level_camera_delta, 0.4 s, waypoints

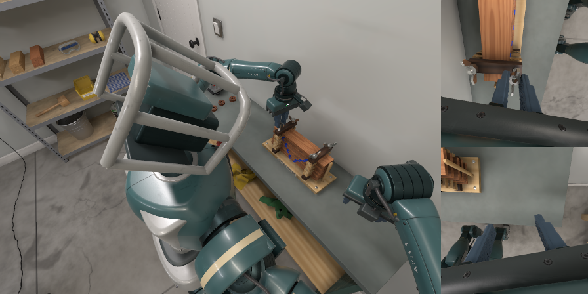R 303 532 211, 18 97 19, 74 0 -67, 64. L 168 561 570, 0 100 1, -91 0 -41, 17. Base. Camera 750, -8 76 64, 99 11 0

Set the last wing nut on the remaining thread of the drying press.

R500500501 L500508500500503501484 B500500500
